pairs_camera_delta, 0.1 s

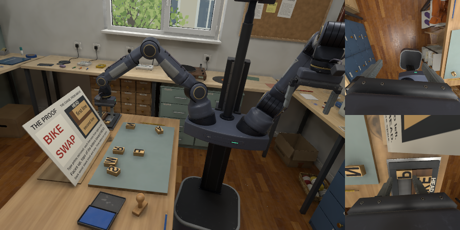R -392 5 1242, -8 89 46, -100 -8 -3, 54. L 440 -27 691, -8 89 45, -96 -20 21, 110. Base. Camera 667, 8 -89 -45

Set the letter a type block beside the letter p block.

R: position x=+39 y=-18 z=-2 rotation rx=+1.1 ry=-11.5 rz=-5.9 grip=+10 | L: position x=+1 y=+0 z=+0 rotation rx=+0.0 ry=-0.1 rz=+0.1 | base forward=+0 left=+0 turn_left=+0.0
